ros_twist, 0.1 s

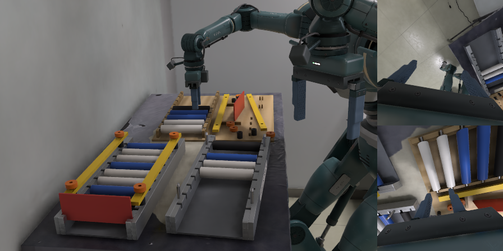R 431 -324 118, 0 1 -100, -36 -93 0, 41. L 355 458 310, -1 0 -100, 35 -93 0, 110. Base. Camera 708 1145 590, -15 -93 -35, -98 19 -6

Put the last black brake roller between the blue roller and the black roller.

right_twist: {linear: {x: -0.005, y: -0.236, z: -0.003}, angular: {x: -0.05, y: 0.03, z: 0.06}}
right_gripper: {position: 0.041}
left_twist: {linear: {x: 0.000, y: 0.000, z: 0.000}, angular: {x: 0.00, y: 0.00, z: 0.00}}
left_gripper: {position: 0.110}
cmd_vel: {linear: {x: 0.000, y: 0.000}, angular: {z: 0.00}}
